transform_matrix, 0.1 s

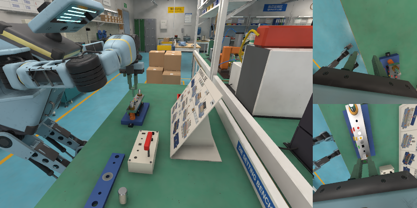R 499 -133 187, 0 0 -100, 97 -26 0, 17. L 463 182 165, 0 -1 -100, 71 -71 0, 45. Base. Camera 506 -919 449, 13 90 -42, 99 -14 0
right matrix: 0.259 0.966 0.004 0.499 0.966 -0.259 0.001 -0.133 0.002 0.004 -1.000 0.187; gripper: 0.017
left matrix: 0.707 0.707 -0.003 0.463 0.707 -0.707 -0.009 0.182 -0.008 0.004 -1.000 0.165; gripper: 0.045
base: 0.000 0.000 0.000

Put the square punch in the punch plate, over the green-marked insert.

right matrix: 0.258 0.966 0.008 0.501 0.966 -0.258 0.006 -0.117 0.008 0.006 -1.000 0.164; gripper: 0.008
left matrix: 0.707 0.707 -0.001 0.463 0.707 -0.707 -0.010 0.182 -0.007 0.006 -1.000 0.166
